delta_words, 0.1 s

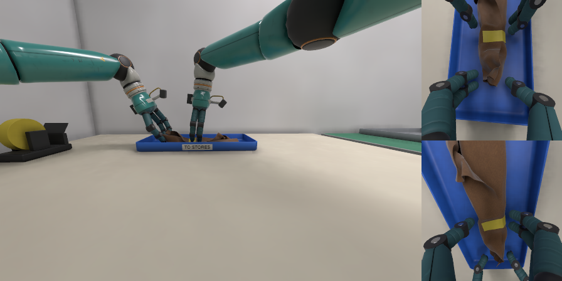R -46 79 483, -13 99 4, -2 3 -100, 60, tips 0 -39 145, 12 38 147, -12 38 146. L -160 79 477, 46 88 11, 2 12 -99, 46, tips 0 32 146, 12 -31 147, -12 -31 147. Base. Head -1 12. Camera 119, 0 20 98, 100 0 0

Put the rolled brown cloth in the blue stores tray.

R right 4 up 19 tipright 1 close 1t500500500i500500500m500500500 L left 7 up 19 tipleft 1 open 1t500500500i500499500m500500500 B500500500
